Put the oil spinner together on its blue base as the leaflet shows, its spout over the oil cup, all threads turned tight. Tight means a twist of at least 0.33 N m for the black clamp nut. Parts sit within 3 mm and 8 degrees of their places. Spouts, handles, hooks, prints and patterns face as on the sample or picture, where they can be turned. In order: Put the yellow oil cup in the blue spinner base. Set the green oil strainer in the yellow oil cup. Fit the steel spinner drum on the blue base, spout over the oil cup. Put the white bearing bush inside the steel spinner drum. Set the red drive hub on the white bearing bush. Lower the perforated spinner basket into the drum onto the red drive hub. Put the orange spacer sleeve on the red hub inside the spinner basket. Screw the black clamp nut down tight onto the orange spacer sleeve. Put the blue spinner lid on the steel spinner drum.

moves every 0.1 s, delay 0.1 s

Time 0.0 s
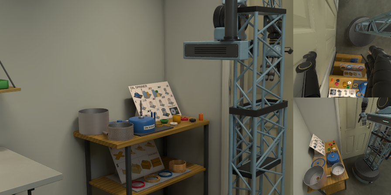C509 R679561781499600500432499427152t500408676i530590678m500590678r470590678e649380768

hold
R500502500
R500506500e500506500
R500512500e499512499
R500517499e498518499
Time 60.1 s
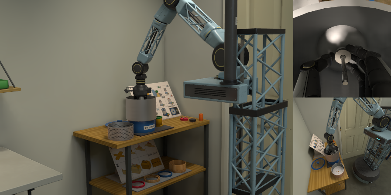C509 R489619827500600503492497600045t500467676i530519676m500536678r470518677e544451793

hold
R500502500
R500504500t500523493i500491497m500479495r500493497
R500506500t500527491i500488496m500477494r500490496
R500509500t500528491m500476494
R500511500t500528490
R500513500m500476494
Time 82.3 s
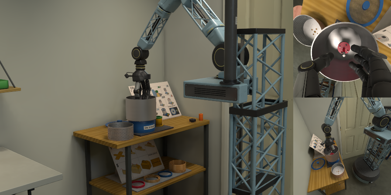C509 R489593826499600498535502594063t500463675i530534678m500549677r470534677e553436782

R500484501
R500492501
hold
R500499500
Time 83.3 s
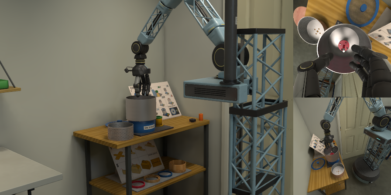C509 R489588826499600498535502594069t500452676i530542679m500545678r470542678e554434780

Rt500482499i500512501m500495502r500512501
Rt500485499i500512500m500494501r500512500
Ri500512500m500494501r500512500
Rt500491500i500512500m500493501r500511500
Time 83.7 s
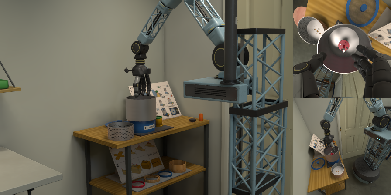C509 R489588826499600498535502594081t500434676i530557679m500538680r470557679e554434780

Rt500493500i500510500m500493500r500509500
Rt500494500i500508500m500492500r500507500
Rt500494500i500507500m500491499r500506500
Rt500495500m500492499
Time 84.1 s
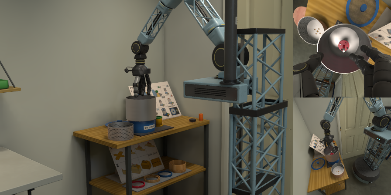C509 R489588826499600498535502594079t500428676i530566679m500530680r470565679e554434780

Ri500505500m500492499r500504500
Ri500504500m500492499r500504500
R499500497i500504500m500492499e502500502
R497499494i500504500m500492499r500503500
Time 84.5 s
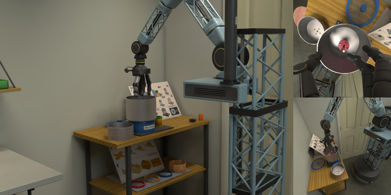C509 R489588826499600498535502594072t500425676i530571680m500520679r470570679e555434780

R493495488i500504500m500493499r500503500
R490490484500498500500i500504500m500494499
R489480482500496500500i500504500r500503500
R489473482500494500500i500504500r500503501
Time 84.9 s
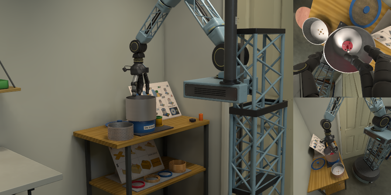C509 R485584820499600498533502594065t500425676i530575680m500514678r470572679e555432777

R486471478500491500500i500504500
R481477471500489500500i500504500m500499500r500503500
R478488465501487500500i500504500r500504500
R477499462501486500500i500504500r500504500
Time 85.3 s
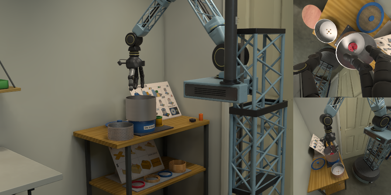C509 R478575809499600499518501598064t500425676i530581679m500513678r470576680e555427769

R478508460500485499500i500504499r500504500
R478513460500484499500i500504499r500504500e485506496
R479517461501485500500i500505499r500504499
R480520461501486501500r500504499
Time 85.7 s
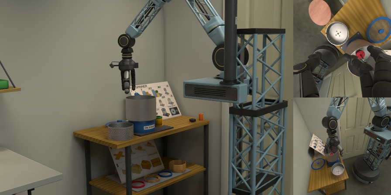C509 R469579793500600500496500600064t500425676i530586679m500513678r470581680e548429766

R483524462500488500500t500501500i500503499r500504499
R486531465500491500500i500504499
R490539473500494500500r500503500
R494545481r500503500
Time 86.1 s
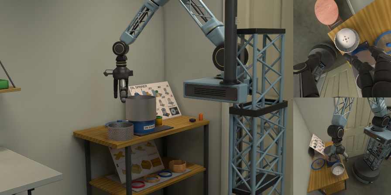C509 R463592779500600500483500598063t500426676i530591677m500513678r470585679e538434764

R497549490i500502500r500503500
R499550496r500504499e473527510
R500543499500500501500t500501500i500501500r500505499
R500535500
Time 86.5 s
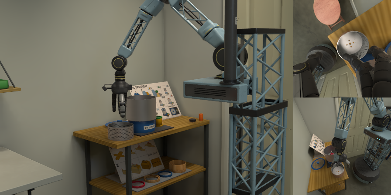C509 R462612776501600500482500598063t500427676i530593677m500513678r470590678e526445768

R500525500r500503499
R500517499
R501509500
R501504500
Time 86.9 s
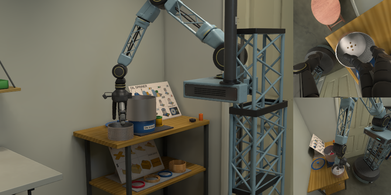C509 R462620776500600500482500598062t500427676i530593677m500513678r470593677e522450768

hold
hold
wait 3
R500502500
R500505500
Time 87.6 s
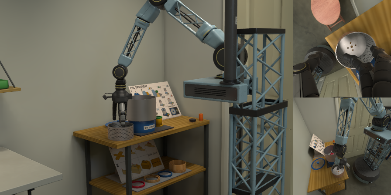C509 R462620776500600500482500598062t500428676i530593677m500513678r470593677e521451768

R500511500
R501515500
R501519499
R500521499
